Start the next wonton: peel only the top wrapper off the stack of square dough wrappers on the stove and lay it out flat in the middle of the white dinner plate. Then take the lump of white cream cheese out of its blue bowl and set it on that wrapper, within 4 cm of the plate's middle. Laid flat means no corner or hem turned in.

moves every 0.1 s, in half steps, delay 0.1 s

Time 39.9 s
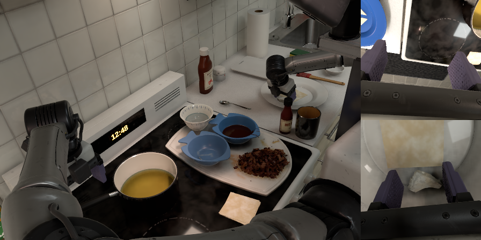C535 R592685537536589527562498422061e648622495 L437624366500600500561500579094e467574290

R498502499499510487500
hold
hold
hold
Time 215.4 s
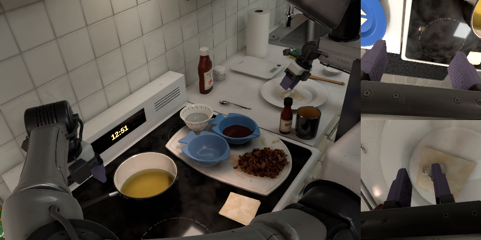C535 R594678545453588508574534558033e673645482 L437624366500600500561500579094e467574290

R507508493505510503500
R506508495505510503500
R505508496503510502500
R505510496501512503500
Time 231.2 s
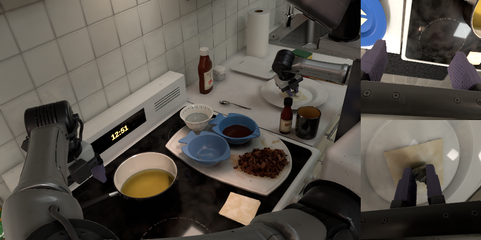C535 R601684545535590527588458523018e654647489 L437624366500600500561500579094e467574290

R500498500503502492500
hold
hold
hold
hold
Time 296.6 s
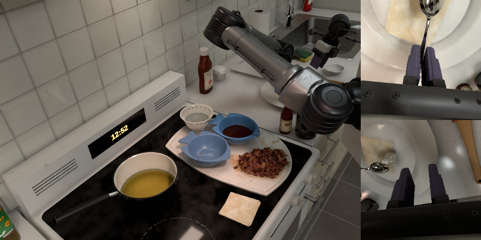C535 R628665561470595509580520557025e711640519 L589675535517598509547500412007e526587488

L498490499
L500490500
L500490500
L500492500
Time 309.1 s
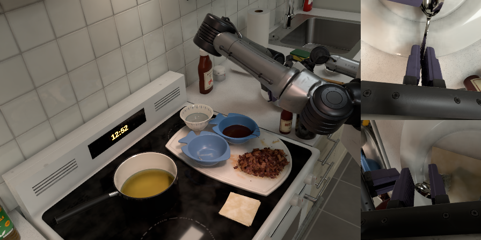C535 R592679545426565483551571548025e694665510 L579680528517598509547500412007e518590482

R501506498
R501506498
hold
hold
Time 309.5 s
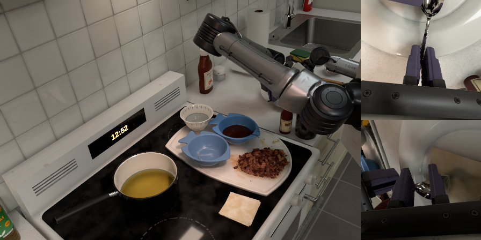C535 R592680545425565483551571548025e694665510 L579680528517598509547500412007e518590482

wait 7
L502498497
L502496494
L503494492
L503496492
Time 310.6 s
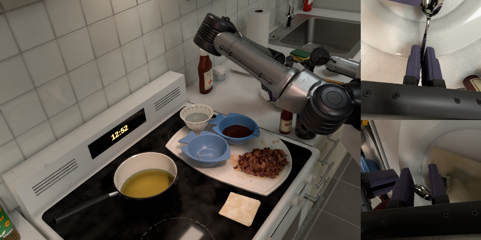C535 R592681545426565483551571548025e694665510 L579679528517598509547500412007e517589481

L503496492
L502494489
L501492484
L501492481
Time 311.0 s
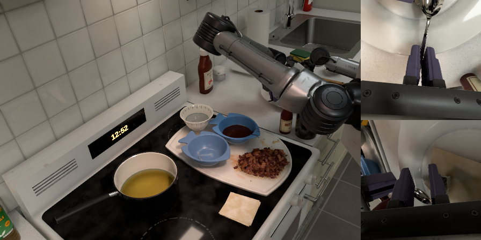C535 R592681545426565483551571548025e694665510 L580678526517598509547500412007e517588480

L502492479
L502494479
L500494478
L501492481
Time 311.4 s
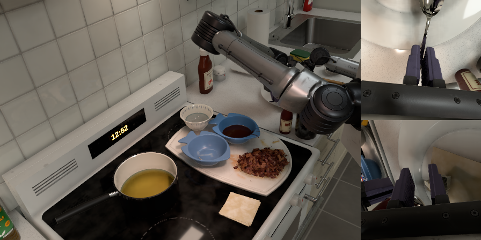C535 R592680545426565483551571548025e694665510 L580677521517598509547500412007e516586478

L502494487
hold
hold
hold
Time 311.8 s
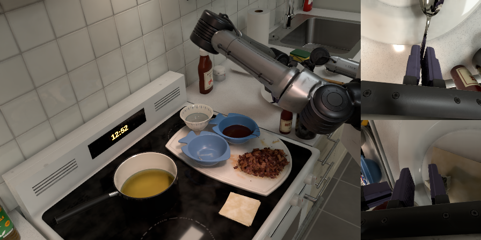C535 R592680545426565483551571548025e694665510 L580676519517598509547500412007e515585477

hold
R504500501
R508500503
R511502502
R511502502
R511500502
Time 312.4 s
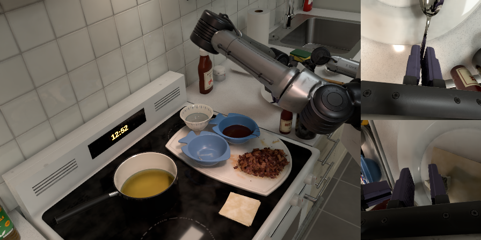C535 R593681545425565483551571548025e696666510 L580676519517598509547500412007e515585477

R511500502
R511502502
R509502501
R506500502
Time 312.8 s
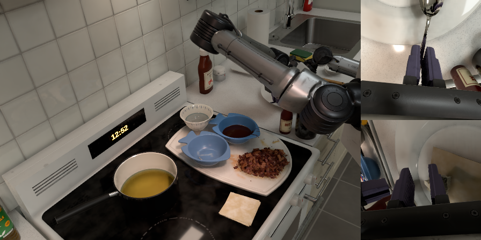C535 R595681546425565483551571548025e697666510 L580676519517598509547500412007e515585477

hold
hold
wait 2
R500498500
R500494500
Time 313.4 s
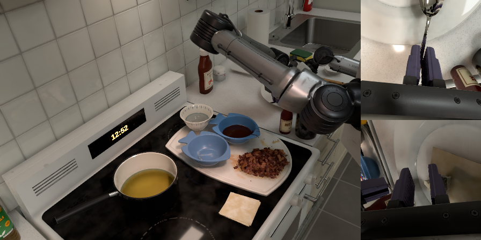C535 R596680546426565483551571548025e697666510 L580676519517598509547500412007e515585477

R500492500
R500492500
R500492500
R500492500
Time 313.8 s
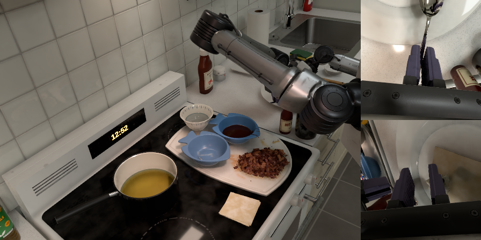C535 R596679546426565483551571548025e698665510 L580676519517598509547500412007e515585477

R500492500e495504497
R500494500e497502498
hold
hold
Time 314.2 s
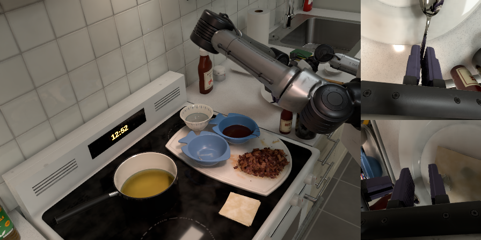C535 R596678546426565483551571548025e697665510 L580676519517598509547500412007e515585477

hold
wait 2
R501492498
R502484497
R502480497
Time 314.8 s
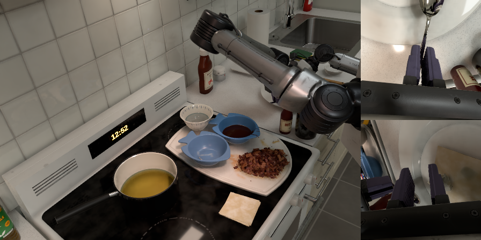C535 R596677546426565483551571548025e698664510 L580676519517598509547500412007e515585477

R503484499
R501490498
hold
hold
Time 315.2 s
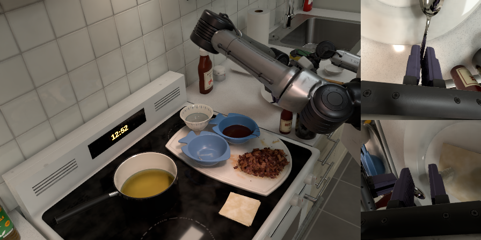C535 R596674545426565483551571548025e698664511 L580676519517598509547500412007e515585477

hold
hold
hold
hold
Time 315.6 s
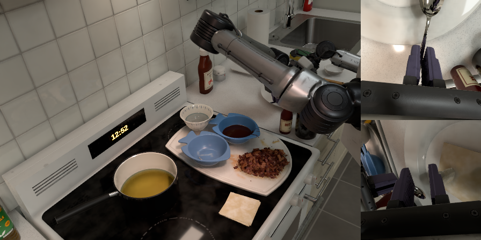C535 R596674545426565483551571548025e698664511 L580676519517598509547500412007e515585477

hold
hold
hold
hold
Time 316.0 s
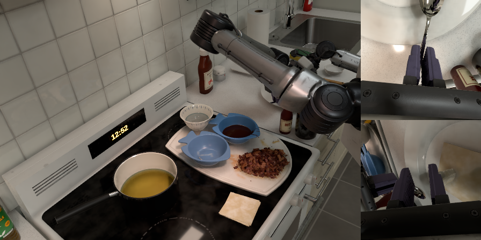C535 R596674545426565483551571548025e698664511 L580676519517598509547500412007e515585477

hold
hold
L480492501501490498500e481508482
L460484502501482498500
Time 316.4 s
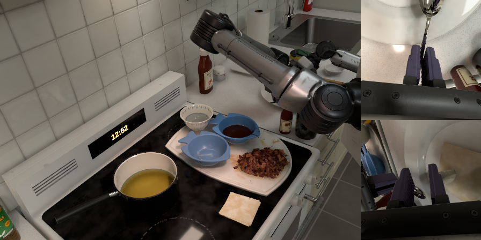C535 R596674545426565483551571548025e698664511 L580676519517598509547500412007e515585477

L437478508502472497500
L428476514503466495500
L441482515502462497500
L465490512503462499500
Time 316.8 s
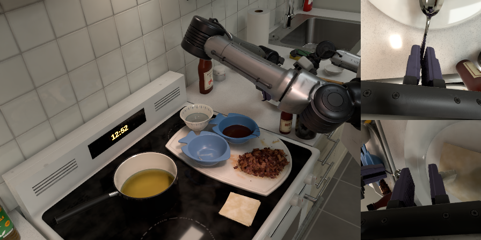C535 R596674545426565483551571548025e698664511 L567671521517597515565500424007e506586466

L481496514503462499500
L482498512503460499500
L481498514503460499500
L481498514503462499500
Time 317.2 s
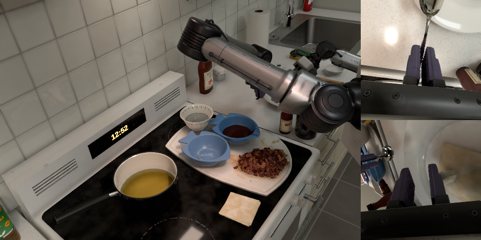C535 R596674545426565483551571548025e698664511 L563671523514597520581500442007e506585465

L483500515501462498500e500502500
L483500515501462498500e500502500
L483500515502462501500e504500505
L480498515502462501500e505498506
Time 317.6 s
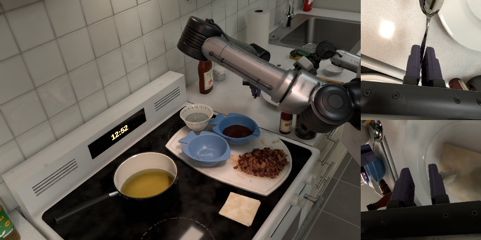C535 R596674545426565483551571548025e698664511 L559671527508597524595500470007e506584465

L483500515503462499500
L483502515503462499500
L485504511503462499500
L485504511503462499500
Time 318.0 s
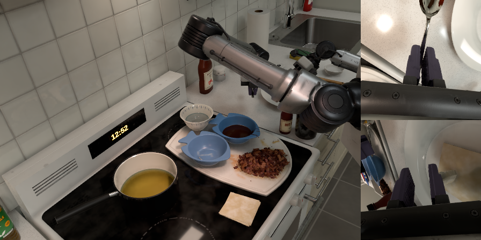C535 R596674545426565483551571548025e698664511 L555671530500596527600501497007e507584466

L484504509503460499500
L484504509502460501500
L485506507502462501500
L488506507502462501500
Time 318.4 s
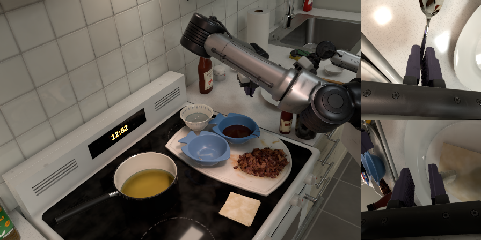C535 R596674545426565483551571548025e698664511 L552672532493596527597500525007e509583468

L489508505502462501500
L488508504503462502500
L489510502503462502500
L492510502503462502500
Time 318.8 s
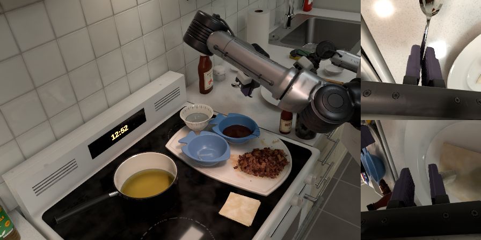C535 R596674545426565483551571548025e698664511 L549673533484595526586501550007e511583471

L493512500502462501500
L493512500502462501500
L491512499502460501500
L494512498503460502500
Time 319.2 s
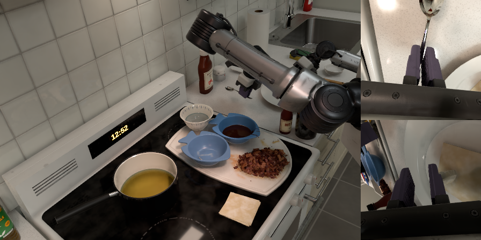C535 R596674545426565483551571548025e698664511 L548676533477595522569500572007e514584475

L494512498503462502500
L496516499503464502500
L496532499502476501500e505524518
L496548499500488500500
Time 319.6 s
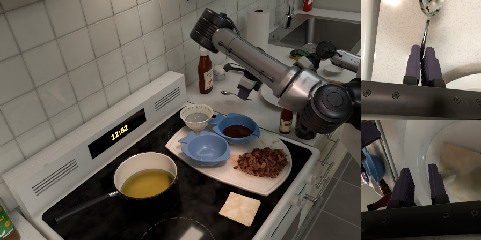C535 R596674545426565483551571548025e698664511 L547679532470594517548499588007e516586478

L496548499
L497534501
L499522502
L500516500
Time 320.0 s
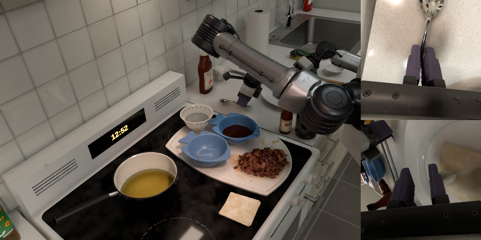C535 R596674545426565483551571548025e698664511 L546687532470594516545499589007e516591481

hold
L500502500
hold
hold
L500502500500498500523
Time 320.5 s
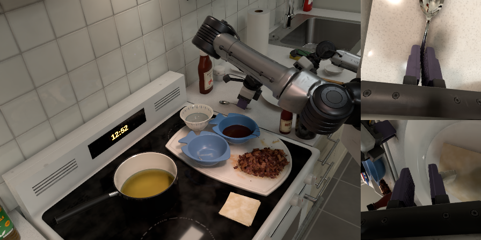C535 R596674545426565483551571548025e698664511 L546689532470594516545499589007e517591482

hold
L500500500500500500500
hold
hold
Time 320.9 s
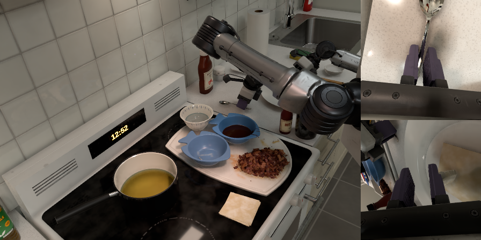C535 R596674545426565483551571548025e698664511 L546689533470594516545499589020e517592482

hold
hold
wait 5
L500494500
L500486500
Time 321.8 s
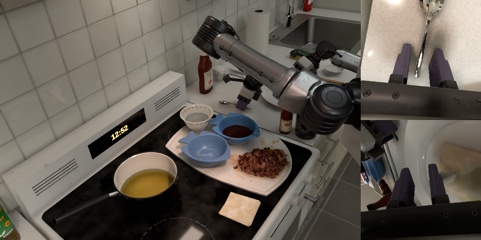C535 R596674545426565483551571548025e698664511 L546689532470594516545499589030e517591482

L500474500
L502464501
L508456496499500497500
L518450488496500495500
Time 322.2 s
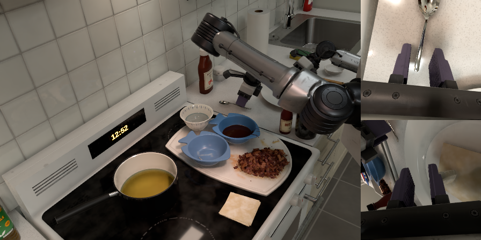C535 R596674545426565483551571548025e698664511 L547682532470594516545499589030e516587479

L529454479492502487500
L542464471489504478500
L552474463485506473500
R500500500 L559478460481506470500
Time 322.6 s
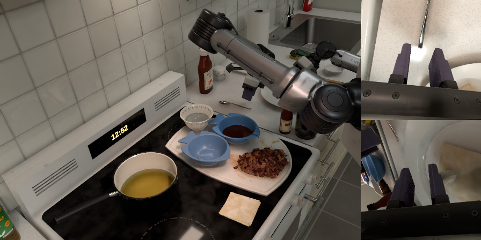C535 R596674545426565483551571548025e698664511 L555674526483598509547500588030e513584474

L555480465485504473500
L544486472489502478500
L527492482493502485500
L511496491
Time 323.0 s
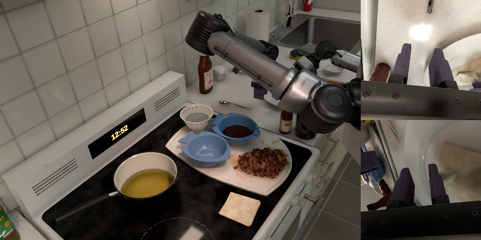C535 R596674545426565483551571548025e698664511 L564671520499600501549500587030e511584472

hold
L500500500498500499500
hold
hold
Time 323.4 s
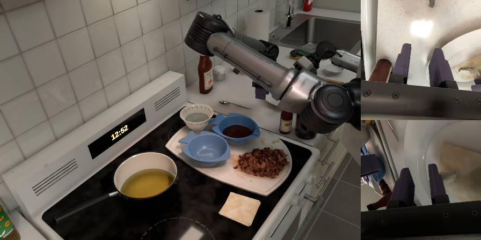C535 R596674545426565483551571548025e698664511 L564671520500600500549500587030e511585472

R499502502503508492500
R499504502506514485500
R498502503506518480500
R499504504507518478500
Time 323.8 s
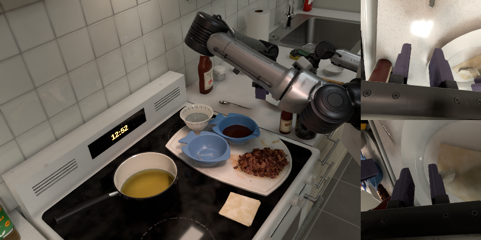C535 R596675546431571491561565546025e698661512 L564671520500600500550500587030e511585472

R498504503507518478500
R499504502506518477500
R499504502506518477500
R499504502506518477500
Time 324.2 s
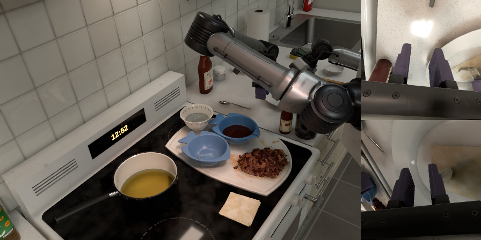C535 R596675546442582503576552540025e696657514 L564671520500600500550500587030e511585472

R499506502506516477500
R499504504504518476500
R499504504504518476500
R499502502503518478500
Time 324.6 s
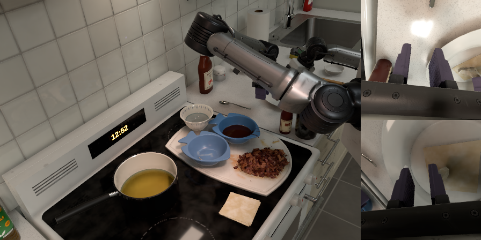C535 R596676547458590512588537531025e691652516 L564671520500600500550500587030e511585472

R501504503503516478500
R501504503501516477500
R501504503502518475500
R501502503501518477500
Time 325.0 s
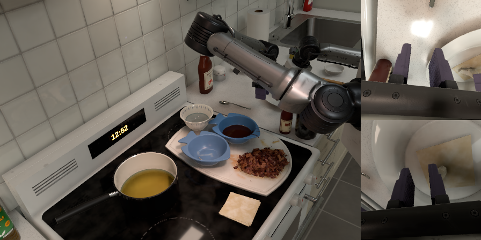C535 R596677547475595518596522520025e685647517 L564671520500600500550500587030e511585472

R501504503501516477500
R501504503501516477500
R501502503501516477500
R502502501499514480500
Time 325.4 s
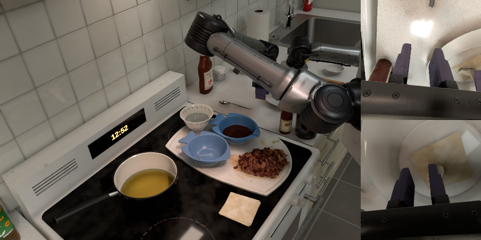C535 R596678548493598521599505508025e677643517 L564671520500600500550500587030e511585472

R502500501499510487500
R502502501501504496500
R500500500
hold
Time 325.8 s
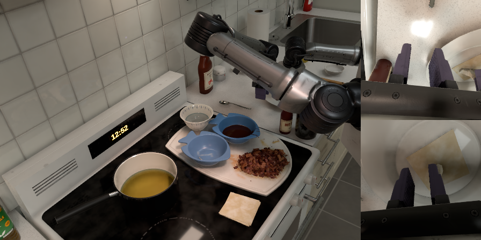C535 R596678548499598521600500504025e675642517 L564671520500600500550500587030e511585472

hold
R498500499500500500537
hold
R500502500
hold
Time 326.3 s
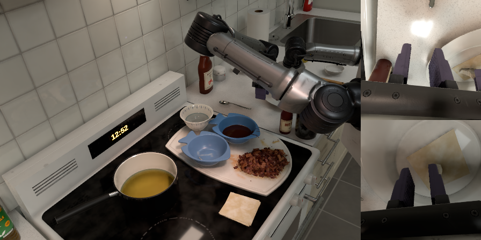C535 R596678548499598521600500504027e675642517 L564671520500600500550500587030e511585472

hold
hold
hold
hold
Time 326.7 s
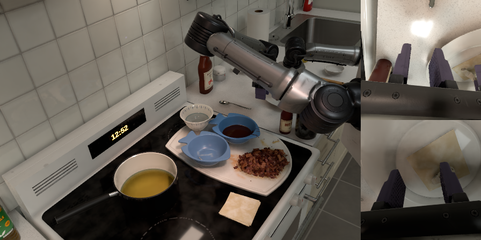C535 R596678548499598521600500504062e675642517 L564671520500600500550500587030e511585472

hold
hold
hold
hold
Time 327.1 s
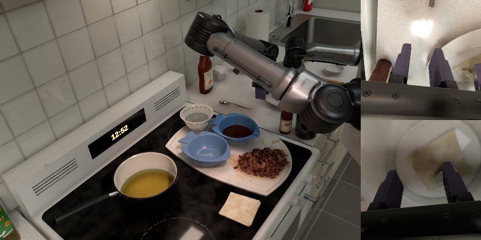C535 R596678548499598521600500504062e675642517 L564671520500600500550500587030e511585472

R500502500
hold
hold
hold
R497500498498486499500
